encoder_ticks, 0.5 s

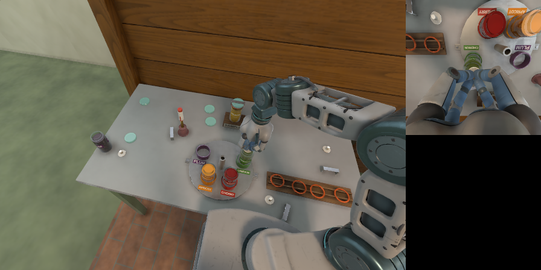R joints 72 -111 21 101 0 58 -5, 413 89 155, 0 0 -100, 71 70 0, 5, tips 0 -10 157, 13 0 157, 0 14 157, -12 0 157. Torso joints 596. Base. Camera 10 180 757, 56 13 -82, 23 -97 0
2864,787,2288,3200,2044,2705,1987,5,0,-10,157,13,0,157,0,14,157,-12,0,157,596,0,0,2048

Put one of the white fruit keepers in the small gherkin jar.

2867,785,2308,3219,2045,2666,1985,0,0,-4,155,7,1,154,1,6,153,-5,0,154,596,0,0,2048
